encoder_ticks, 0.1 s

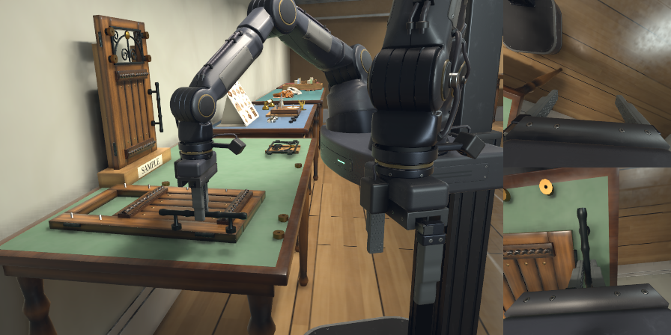R joints -40 80 -11 57 -7 56 62, 514 148 81, 0 0 -100, 36 93 0, 13. L joints 42 23 -14 107 -11 35 -46, 282 521 133, 0 0 -100, 0 100 0, 110. Torso joints 579. Base. Camera 517 934 385, -14 -96 -26, -99 15 -4
1598,2953,1927,2697,1972,2683,2751,13,2523,2305,1885,3267,1926,2445,1521,110,579,0,0,2048

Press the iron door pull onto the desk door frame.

1619,2867,1919,2814,1963,2646,2723,0,2523,2306,1885,3267,1926,2445,1521,110,579,0,0,2048
